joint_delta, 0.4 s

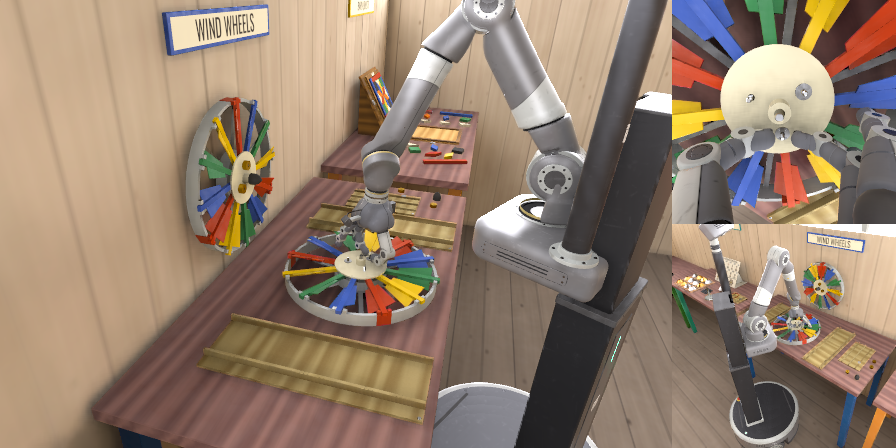R joints -17 27 18 130 -35 27 62, 409 218 865, 6 -1 -100, 98 -18 6, 19, tips 0 -23 158, 30 102 173, 0 19 160, -30 103 173. Torso joints 769. Base. Camera -291 1059 1520, 63 -63 -46, -70 -71 2

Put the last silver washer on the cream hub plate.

R504495505500503506494503t500499500i500521485m500503500r500520485 B500500500
